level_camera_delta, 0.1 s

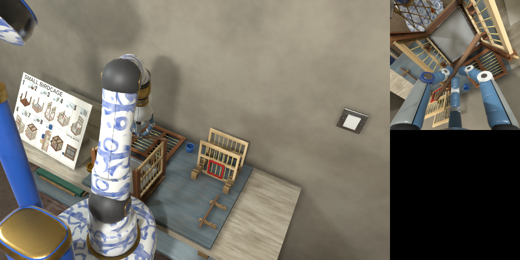R -130 846 960, 0 100 -1, 8 1 100, 12, tips 0 -12 149, 13 8 147, -12 8 147. Base. Camera 1107, 6 64 76, 100 -9 0

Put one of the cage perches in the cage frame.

R476514515500508501488t500513494i496490496m504491496
